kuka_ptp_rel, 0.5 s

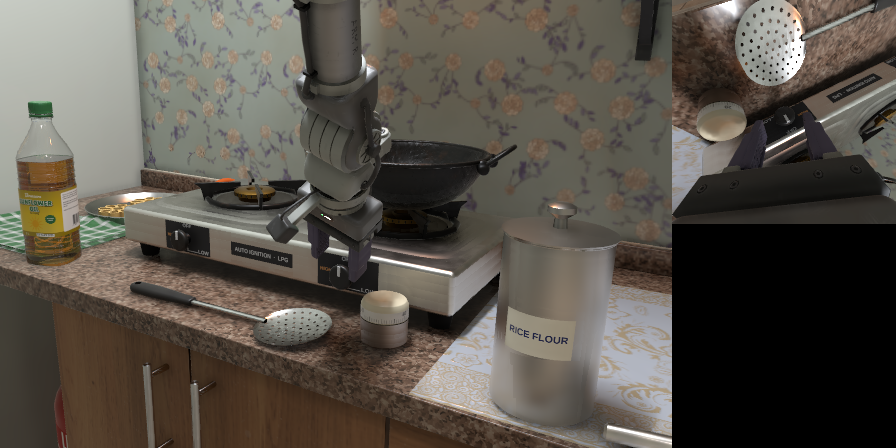R joints 10 58 21 88 5 6 -1, 692 111 940, 50 29 -82, 1 94 34, 52. Torso joints 206. Camera 16 -292 1201, 83 50 -26, 52 -85 2

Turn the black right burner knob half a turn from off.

PTP_REL {A1 -1.19, A2 2.64, A3 -0.64, A4 -3.08, A5 -0.07, A6 0.27, A7 0.07}
